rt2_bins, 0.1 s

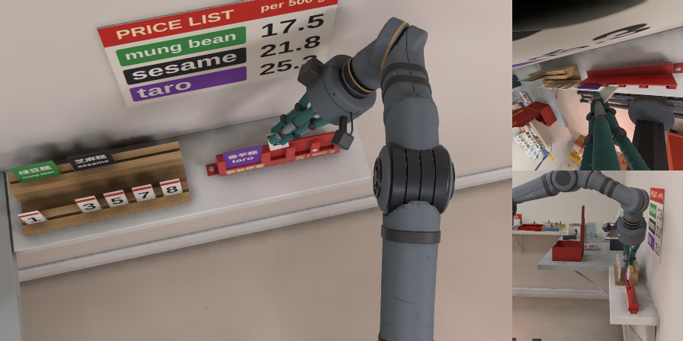R 698 -5 144, 6 57 -82, 43 -75 -50, 8. Base. Camera 247 193 1300, 33 -11 -94, -31 -95 1

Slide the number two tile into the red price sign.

0 129 128 127 128 128 128 254 128 128 128
